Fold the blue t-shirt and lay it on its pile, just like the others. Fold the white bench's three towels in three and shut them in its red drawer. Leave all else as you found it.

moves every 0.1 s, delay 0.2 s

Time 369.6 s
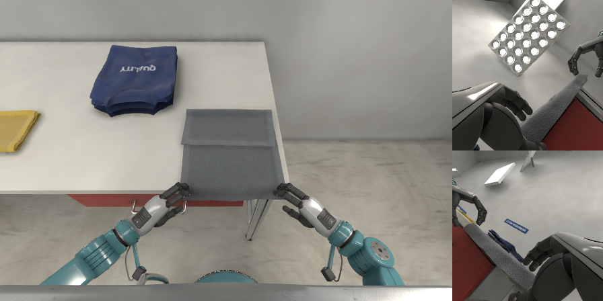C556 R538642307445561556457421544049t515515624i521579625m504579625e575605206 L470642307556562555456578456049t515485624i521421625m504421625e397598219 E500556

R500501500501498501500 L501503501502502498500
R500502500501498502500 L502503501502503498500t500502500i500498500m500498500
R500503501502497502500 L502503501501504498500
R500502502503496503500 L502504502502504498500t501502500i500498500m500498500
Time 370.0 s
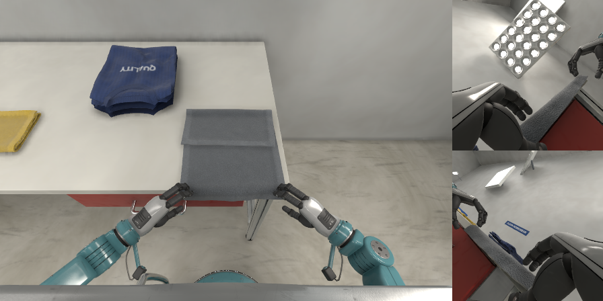C556 R538643307442560555457420542049t515515624i521579625m504579625e575606208 L470643307558560555457580459051t515486624i521420625m504420625e398599220 E500556

R500502503503495503500 L502504503503504497500
R500502504502495503500 L503504503503505497500t500502500i500498500m500498500
R499502504503496503500 L503503505503505497500
R499501504503497504500 L503502506503503496500
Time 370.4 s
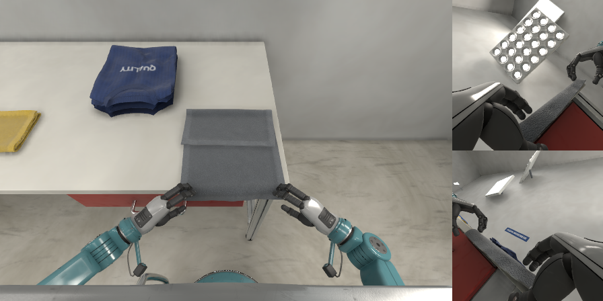C556 R537643308437555554458417536049t515515624i521579625m504579625e575607211 L471644308563556554457583464054t515488624i521419625m504418625e398600223 E500556

R498501506503498504500 L503501506503502495500
R497501507503499504500e501502513 L503500507503501496500
R497500508503500504500e503501512 L503500508503500497500
R498500507503500503500e502501510 L502501507502499497500
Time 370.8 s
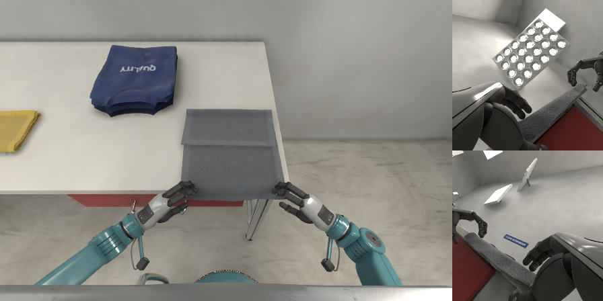C556 R536644310431548554462412530049t515515624i521579625m504579625e575609218 L473645311569549553461587470057t515489624i521417625m504417625e402602229 E500556

R498501505502500502500e500502508 L502501505502500497500
R498500504501500502500 L501500504
R499500503
L500500501
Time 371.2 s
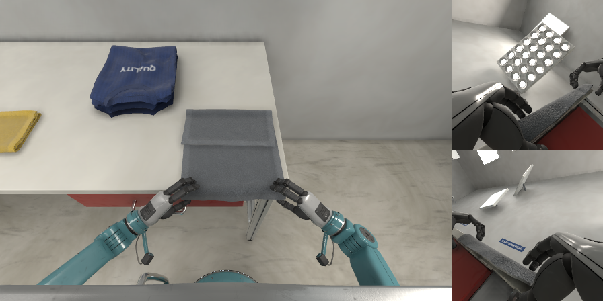C556 R536644312430544556465410527049t515515624i521579625m504579625e576610221 L474645313571545555465590473057t515489624i521417625m504417625e404604231 E500556

hold
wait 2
R500499499500500499500t501502500i500497500m500498500 L500499499t500498500i500502500m500502500
R500498499t501504500i500498500m500499500 L500498499499500501500t500495500i500503500m500501500
R500498499499500499500t500502500m500498500 L500497499t500497500m500502500
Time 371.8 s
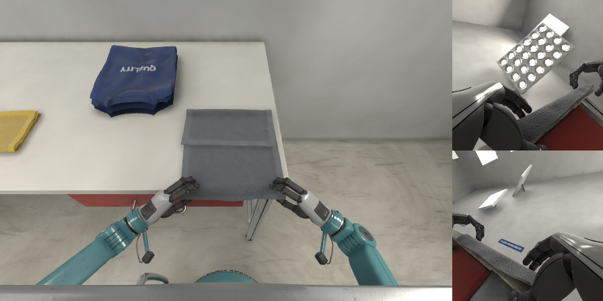C556 R535644313429544556466410527049t515515624i521579625m504579625e575610222 L474645313571545555465589473057t515489624i521417625m504417625e405604232 E500556

R500498499499500499500t500501500i500499500m500499500 L500497499499500501500t500498500
R500498499499500499500t500506500i500495500m500498500 L499498499t500494500i500504500m500503500
R501498499499500499500t500504500m500496500 L499498499499500501500t500496500i500505500m500505500
R501498499499500499500t500504500i500495500m500496500 L499498499t500496500i500505500m500505500
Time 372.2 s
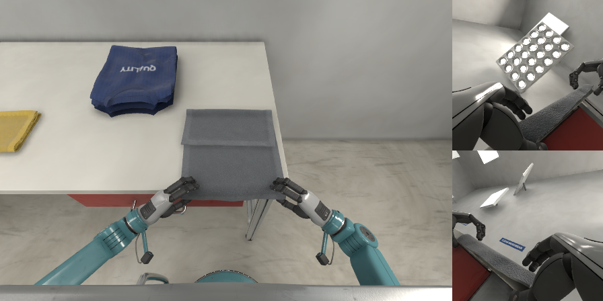C556 R535643313430545555465411528044t515518624i521577625m504577625e576609221 L474644313570546554464589472052t515486624i521420625m504419625e403604231 E500556

R500498499499500499500t500503500i500496500m500496500 L499498498499500502500t500497500i500505500m500505500
R500498499499500499500i500497500m500496500 L499497498t500497500i500504500m500505500
R501499499499500498500t500501500m500499500 L500497498499500501500i500502500m500501500
R501499499t500507499i500495499m500498500 L500498498499500501500t500492499i500505499m500503499
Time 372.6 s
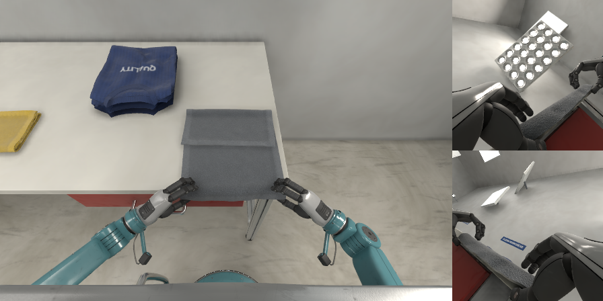C556 R536642312431547555463412529035t515522624i521571625m504573625e577609220 L473643312569548554462588470041t515481624i521426625m504424625e402603230 E500556

R501498499499500499500t500503500i500496500m500496500 L499498498t500497500i500504500m500504500
R501498499t500503500 L499498497499500501500t500497500
R500498499499500499500t500502501i500497501m500496501 L499497497t500498501i500503501m500504501
R500498499m500496500 L499498498499500501500t500497500i500503500m500505500
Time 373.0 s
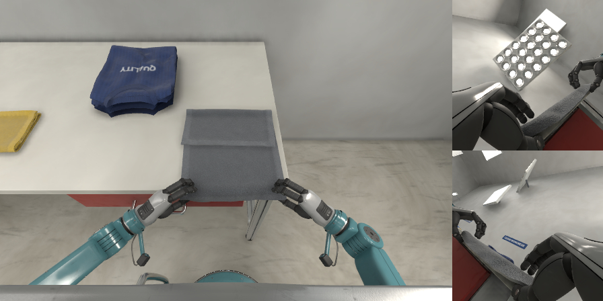C556 R536642312432549554462413531026t515527624i521566625m504570625e578608218 L473642311569550553461587469031t515475624i521431625m504428625e400602229 E500556

R501498499499500499500t500503500i500496500m500495500 L499498498t500496500i500505500m500505500
R501498499m500499499 L500498498499500501500t500499500i500501500m500501500
R501498499499500498500t500508498i500494498m500497499 L499498498499500502500t500493499i500504499m500502499
R501498499t501513496i500491497m500496498 L499497499t501487497i499508498m500504499
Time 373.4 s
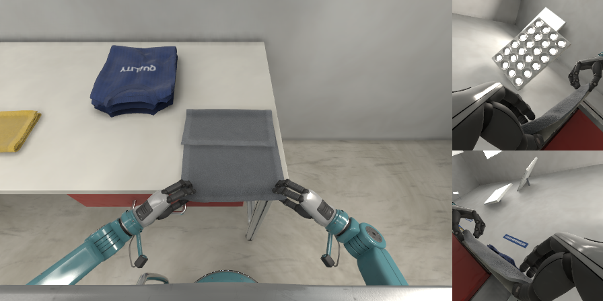C556 R536641311432551553460414532019t516529624i521563626m504564625e579608217 L473641310568552552459586468023t515473624i521435625m504434625e398600228 E500556

R501498499499500499500t501514496i500491497m500495499 L499497499499500501500t501485495i499510497m501505498
R501498499499500499500 L499498499t501488497m501505499
Ri500496499 L499498499499500501500t500493498i500505499
R500498499499500499500t500507498i499495499m500498500 L499497499t500496499
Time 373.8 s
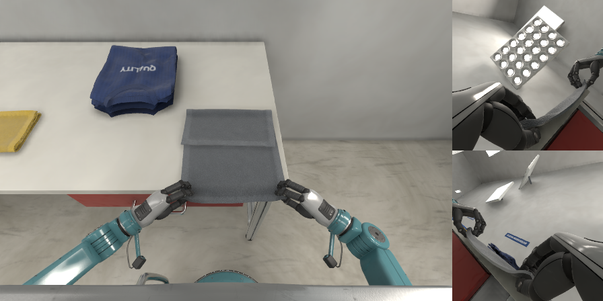C556 R537640311433553553459415533004t516539622i521556623m504560624e580607216 L472640310567554552458584467007t516462622i520442624m504438624e397599227 E500556

R500498499 L499497499499500502500t500495499i500505499m500503500
R501498499499500499500t500508497i499494498m500497499 Lt500494498i500506498
R501498499t500509497i500493498m500497499 L500498499m500503499
R501499500500500499500 Lt500493498i500507498m500503499
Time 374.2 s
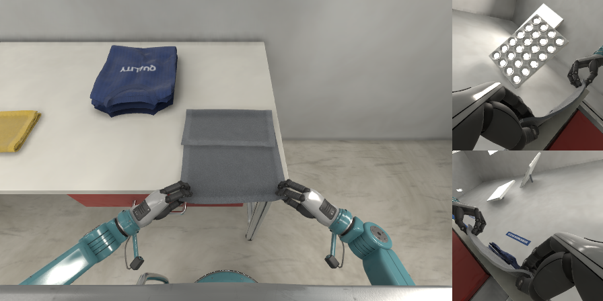C556 R537639310434555552458416534003t516539622i521555624m504559624e581607215 L472639309566556551456583466002t516459622i521443624m505441624e395598227 E500556

Rm500497499
hold
R500500500t500510497 Lt500492498i499508498m500502500
Ri500493498 Lt500492497
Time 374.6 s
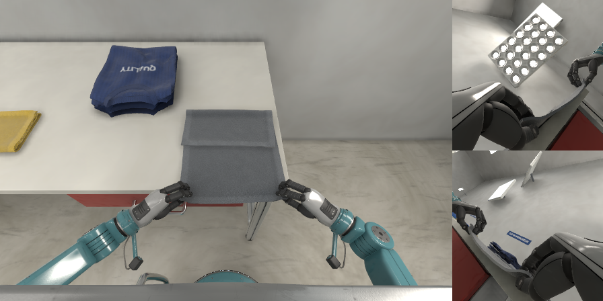C556 R537639310435556552456417535002t516539622i521555624m504558624e581606215 L472638309566556551456583466001t516459622i521444624m505443624e395598226 E500556

Rm501497499 Lm500503499
Ri499492497m501496499 Lt501491497i500509497m500504499
Rt500511496i499492497
hold
Lt500489496
Li499509497
R500497500499500499500 L499497501499500501500m500503499
R499493501 L499493501498500502500
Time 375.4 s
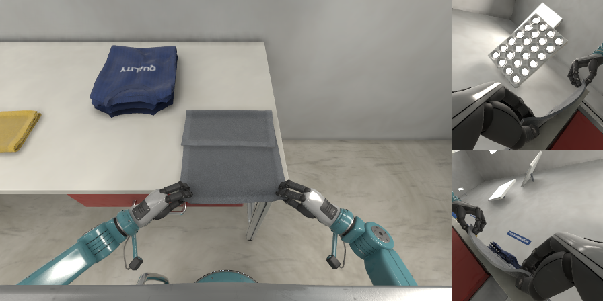C556 R537639310435556552457417534001t516539623i521555625m505557624e581606215 L472638309566556551456583466000t516459623i521444625m505444624e395598227 E500556

R498490502498500498500 L500490502498500502500t501489496
R498489502498500497500 L500489502498500502500m500503499
R499488502498500497500 L500488503498500503500
R499488503498500497500 L500488504498500503500i500510497
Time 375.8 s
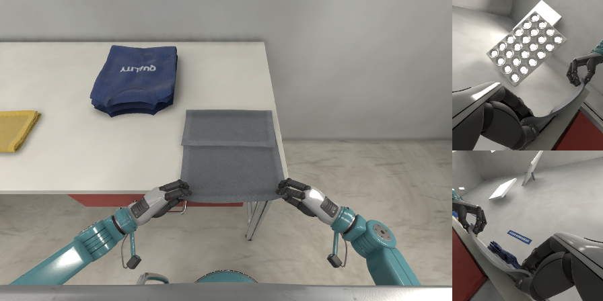C556 R537636311436558550455419536001t516539623i521555625m505557624e584605214 L472636310564559549454581464000t516459623i521445625m505445624e392595227 E500556

R498486504497501497500e517494501 L500487505498499504500
R498485505496501496500e522492503 L501485506496499505500t501488496m500503499
R499484506495501494500e525490507 L501484507495499506500i499509496
R499483508495501493500i499491497e528487511 L500483509495499506500
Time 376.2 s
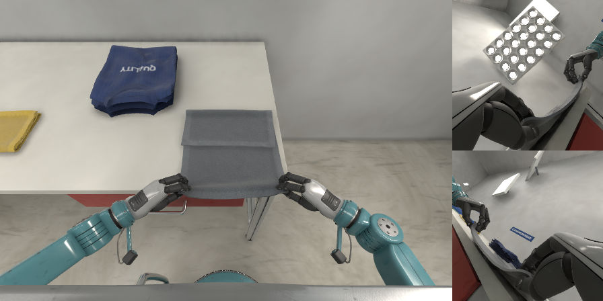C556 R536631312439562549451422539001t516539623i521555625m505557624e588604214 L472631311561563548450578461000t516460623i522446625m505446624e389593229 E500556

R498483509494502493500e533484518 L500483510495498507500t501487495i498510496m500503498
R498483511494502493500e539479525 L501483512494498508500
R498482512493502492500m500496499e539476533 L501482513493498508500
R498482513493501492500t501512496e527481532 L501482515492499508500
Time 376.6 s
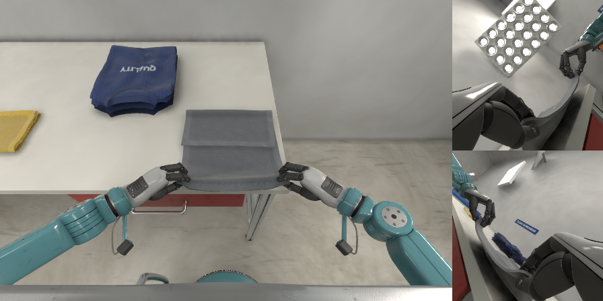C556 R536625315446572544445430546001t516539623i521554625m505556624e601598219 L472624315554572544444570455000t516459623i521445625m504446624e382587236 E500556

R498481515492501492500e508495526 L501482516492499509500
R498482517491502491500t501513496e493507524 L500482517492498510500
R499483519491503490500e488511527 L500483519492498510500
R499485520491502490500e488509533 L500484521491499510500
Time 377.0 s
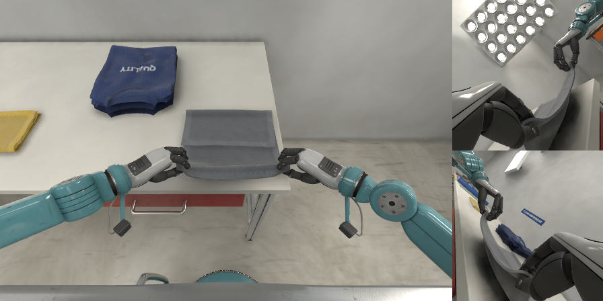C556 R535618320456582537438442553001t516539623i520554625m505555624e612591231 L472617320543582537438557446000t516459623i520445625m504446624e376576252 E500556

R498488522491502490500t501513495i500490496m500496498 L500487522491499510500
R498490522491502490500 L501489523491498510500
R498493523491502491500 L501493523491498509500
R498496524491501492500 L501495524491499508500
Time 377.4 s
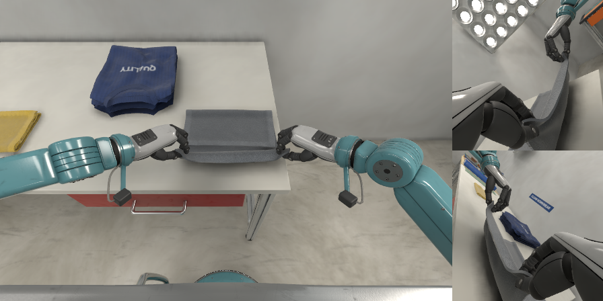C556 R535612328470592527433460562001t516539624i521554625m505556625e606595245 L471612328529592526432539438000t516459623i520445625m504446624e377565268 E500556

R498498524491501493500 L500497526491499508500
R499498524491501493500 L500498526492499507500
R499498524492501494500 L500498525492500506500
R499499524493501494500 L500499525493499506500
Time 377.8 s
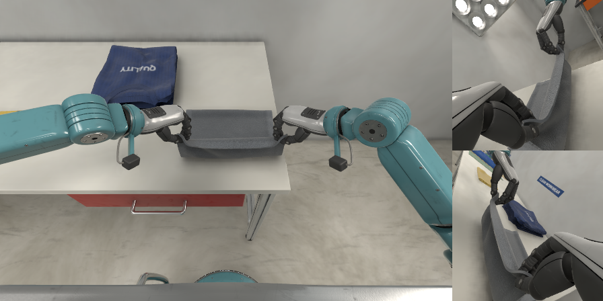C556 R534610339484598513430479568001t517539624i521554625m504556624e600593266 L471610339516598513429520432000t516459623i520445625m504446624e384558283 E500556

R499499522494500495500 L500499524494499506500
R499499521494500495500 L500499521494499505500e517491518
R500499518495501496500 L500499519495500504500e515491515
R500500517496501496500 L500499517496500503500
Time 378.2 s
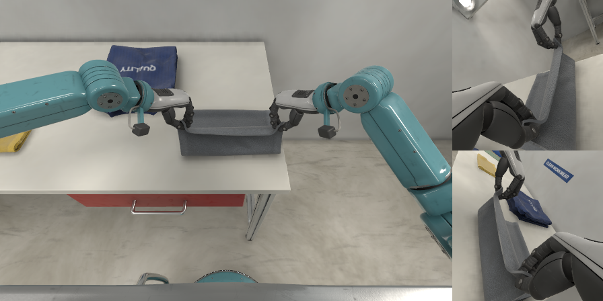C556 R534610348492600503429492570001t517539624i521554625m504556624e594588278 L471609349507600502428507430000t516459623i520445625m504446624e392554291 E500556

R500500515496500497500 L500500515496499503500
R500500513497500497500 L499500514497499503500
R500500512498500497500 L499501513497500503500
R500500511498501497500 L499500512498500503500
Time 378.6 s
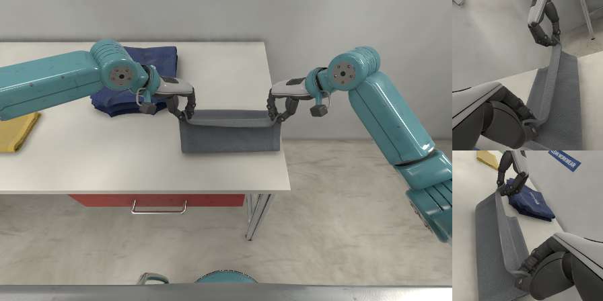C556 R534609355496600497429500571001t517539624i521554625m504556624e590586284 L471609355503600496429500430000t516459623i520445625m504446624e396553295 E500556

R500500507 L499500508499499502500
R501500503499500499500
hold
hold
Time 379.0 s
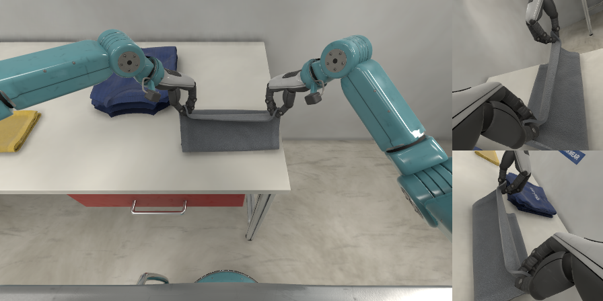C556 R534609359500600493430505571001t517539624i521554625m504556624e587583288 L471609360500600493429495430000t516459623i520445625m504446624e401552298 E500556

hold
hold
R501505500e501506499 L499504500e501511499
R501513500e501514500 L499513500499500500500e501530498
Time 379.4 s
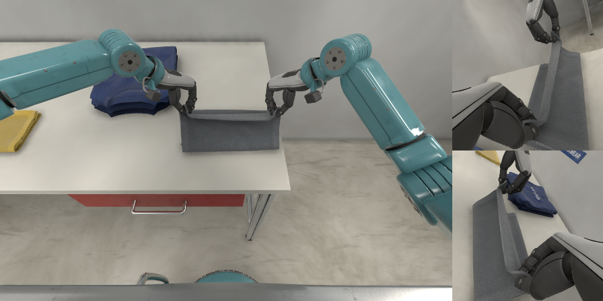C556 R534609359500600493430505571001t517539624i521554625m504556624e586582289 L471609360500600493429495430000t516459623i520445625m504446624e401552298 E500556

R501522500e503522500 L499522500e502545498
R501526500e504526500 L499527501e502549498
R501527500e504527501 L499527500e502547498
R502524500e504526501 L499524500e502544498
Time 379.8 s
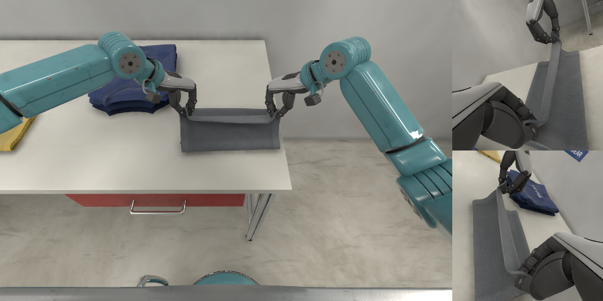C556 R534610358500600493430505571001t517539624i521554625m504556624e587583287 L471610359500600492429494430000t516459623i520445625m504446624e402559296 E500556

R501518499e505523502 L499518500501500501500e503540499
R501509499e505518503 L500509500e503532500
Re504508502 Le502518500
L499498500
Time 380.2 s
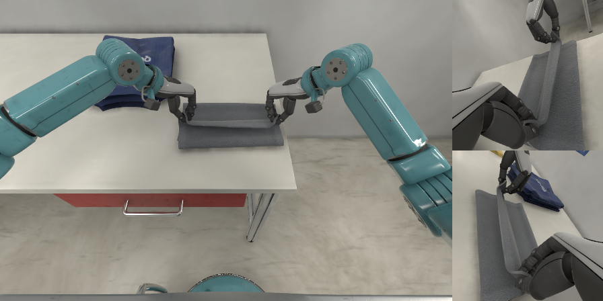C556 R534611353500600493430505571001t517539624i521554625m504556624e588585285 L471610354500600492429494430000t516459623i520445625m504446624e403570291 E500556

hold
hold
L500502500
R501501501 L500502501
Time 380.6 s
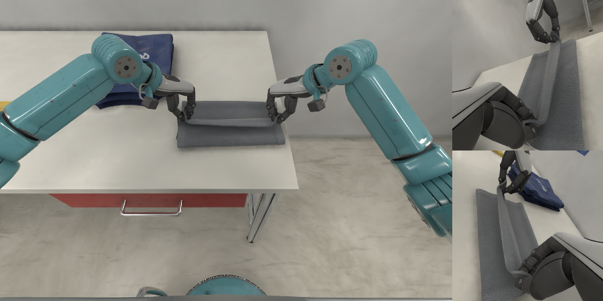C556 R534609353500600493430505571001t517539624i521554625m504556624e589584285 L471608354499600493429494430000t516459623i520445625m504446624e403570291 E500556

R501501502499501500500 L500501503498500500500
R501501504497501500500 L499500506497499500500
R502501506496501500500 L500500508496499500500
R502501509495501500500 L499502510495499500500
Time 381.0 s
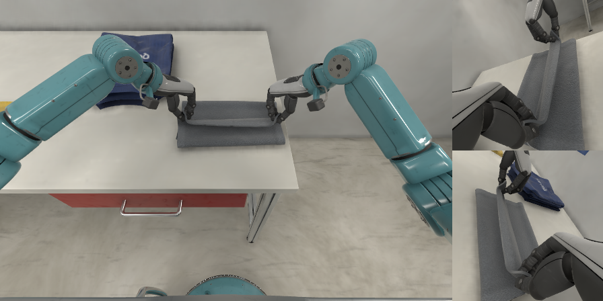C556 R534609353500600492430506571001t517539624i521554625m504556624e588584285 L471609354499600491429494430000t516459623i520445625m504446624e404570291 E500556

R502501511494502500500 L499502513494498500500
R501502513493502500500 L499502515493497501500
R501503515492502500500 L500502517491498501500
R502503516491503499500m500496499 L499503519491498501500
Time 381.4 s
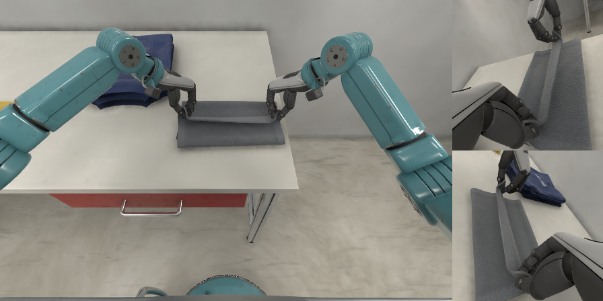C556 R534609357500599484431511572001t517539624i521554625m504555624e585581289 L471609358500599484431489429000t516459623i520445625m504446624e408569295 E500556

R501504517491503499500 L499504519491497501500
R501505516492503499500 L499506518492496501500
R501507515493503499500 L499507517493496501500
R501508514494503499500t500514495 L500507515494497501500
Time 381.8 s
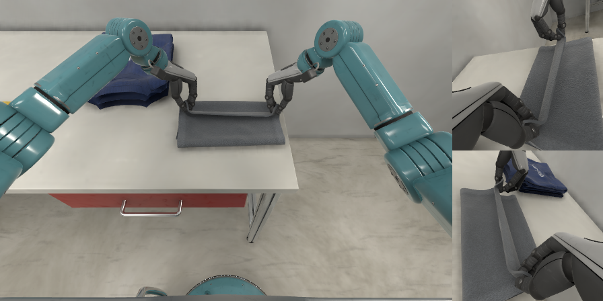C556 R534610363499596472434521572000t517539624i521554625m504555624e578574296 L471610365500596471433479429000t516459623i520445625m504446624e418564301 E500556

R501508511495503499500 L500506513495497502500
R501507509496502499500 L499505510496498502500
R501506507497502499500 L499504508498499501500
R501504504 L499503505499499501500
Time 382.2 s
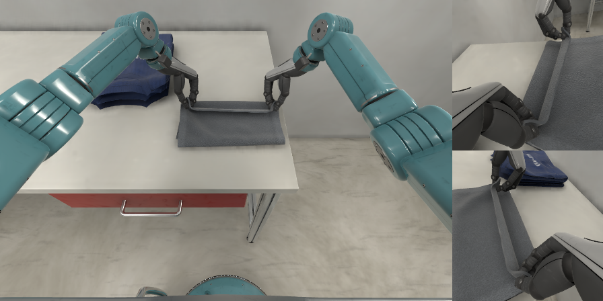C556 R534612368499593462437529572000t517539624i521554625m504554625e570567302 L471613370501592462437471428000t516459623i520446625m504446624e432558305 E500556

R501502502
hold
hold
hold
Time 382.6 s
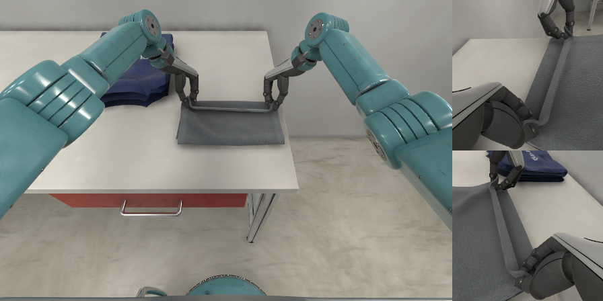C556 R534614370499591460439531572000t517539624i521554625m504554625e566563304 L471614372500591459438468428000t516459623i520446625m504446624e440554307 E500556

Rt500511496i499492497m500498499 Lt501489496i500509496m500503499
R501501500501501499500t499509497i499493498 L500501500501499500500t500495498i500505498m500501500
R501502501t499507498i499495499m500499500 Lt500501501i500499500m500498501
R500502501502501500500t499501499i500500499m500502500 L499501501501499501500t499505501i500497500m500496501
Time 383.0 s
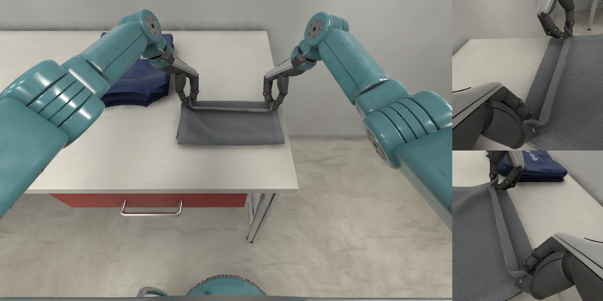C556 R534614370499592460439531573000t517539624i521554625m504555625e567563304 L471614372500592460439469428000t516459623i521445625m504446624e439554307 E500556

R500501501t499498500i500503500m500503501 L499501501502499501500t500505501i500497500
R500501501502500500500t499497500i500504500m500504500 Lt500505501i500497500m500497501
R499501501502501499500t499495501i500505501 L501501500502500500500t500503500m500498500
R500501501502501499500i500504500m500503500 L501501501502499500500t500502500i500498500m500498500
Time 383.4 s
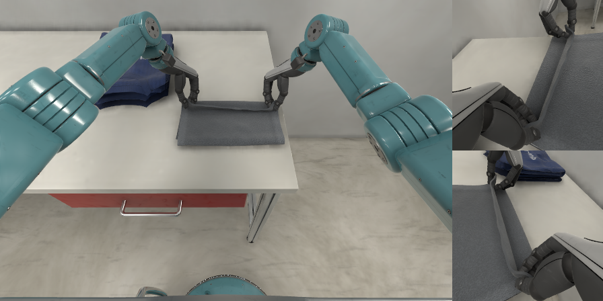C556 R534614370499592462440530574003t516538624i521556625m504557625e567565303 L470615373500592462440469426007t515464624i521442625m504442625e437556306 E500556

R501501501502501500500t500497500 L501501501502499500500i500498500m500498500
R500501501502501500500t500498500i500502500m500503501 L500501501502499500500t500502500i500498500m500498500
R499501501502501500500t500498500m500502500 L500500501502499501500i500498500m500498500
R499500502502501500500i500502500m500502500 L500500501502499501500t500502500m500498500
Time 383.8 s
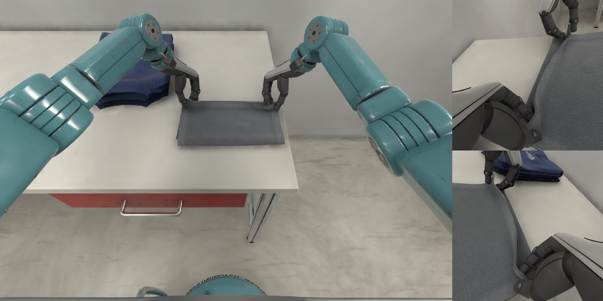C556 R534615371499594465441528576012t515533624i521561625m504560625e569567302 L471615373500594465441472425012t515467625i521439625m504440625e434558306 E500556

R500500502502502500500i500501500 L501500501502499500500
R500500502502502499500t500499500i500501500m500501500 L500501501503498500500t500501500i500499500m500499500
R500500502503502499500 L500500502503497500500
R500500502503502499500t500498500i500501500m500501500 L500500502503498500500t500501500i500499500m500499500
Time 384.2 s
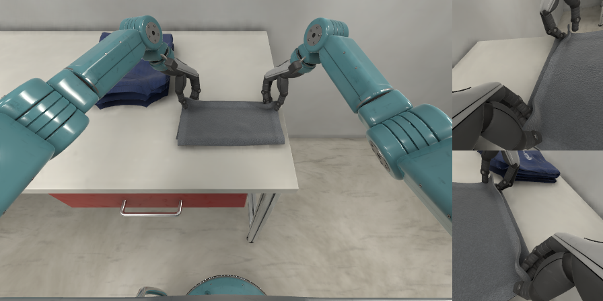C556 R534615372499595468443526578015t515532624i521562625m504562625e569568302 L471615374500594467442473423016t515468625i521438625m504438625e432559305 E500556

R500501502503502500500 L501500502503498501500i500499500
R500500503503502500500i500501500m500501500 L500500502503497501500t500502500i500499500m500499500
R500500504503503499500i500501500m500501500 L500500502503497500500i500499500m500499500
R500500503503503499500t500499500i500502500m500502500 L500500502503498500500i500499500m500499500
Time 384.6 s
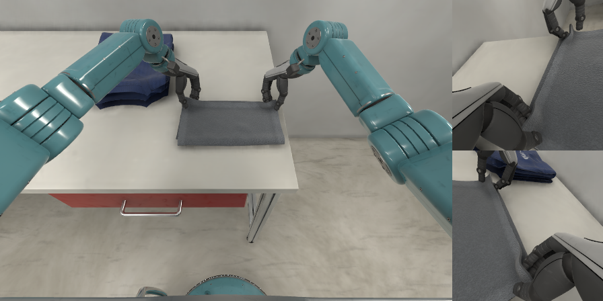C556 R534615373499596472445523581018t515530624i521563625m504563625e571569301 L471615375500596472445476420017t515469625i521437625m504437625e429561304 E500556

R500500503503503499500m500501500 L500500503503498501500i500499500m500499500
R500500504504503499500t500498500m500501500 L500500504504497501500t500501500i500498500m500498500
R500500504504503499500m500501500 L499500504504496501500
R500500504504503500500i500501500m500502500 L499500504504496501500t500502500
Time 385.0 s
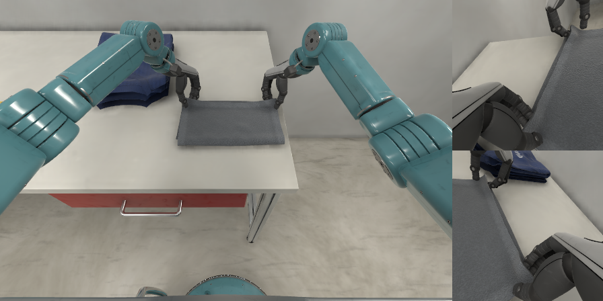C556 R534615375499597476449520584020t515529624i521565625m504565625e572571300 L471615376500597476448480417020t515471625i521436625m504436625e427562303 E500556

R500500505504503500500 L500500504504497501500i500499500m500499500
R500500505504503499500t501499500i500502500 L501500504504497501500t501502500i500499500m500499500
R500500505504504499500m500501500 L500500504504497501500i500499500m500499500
R501500505505504499500t500498500m500501500 L500500505504497500500i500498500m500499500
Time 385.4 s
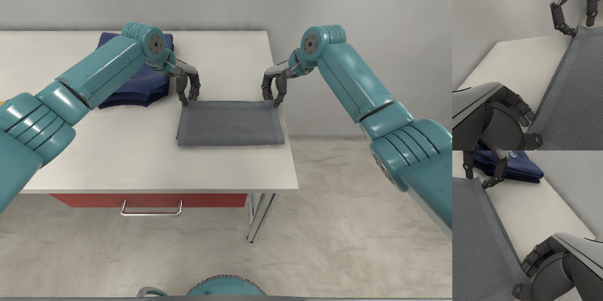C556 R534615377499598482453515587023t514528624i521566625m504566625e572572299 L471615378500598482453484413023t515472625i521434625m504434625e425563303 E500556

R501500506505504499500i500501500 L500500505505496500500t500501500i500499500m500499500
R500500507505503500500i500501500m500501500 L500500506505496500500t500501500i500499500m500499500
R499500508504503500500t500499500 L500500506505496500500m500499500
R500500507504503500500 L500500507504497500500
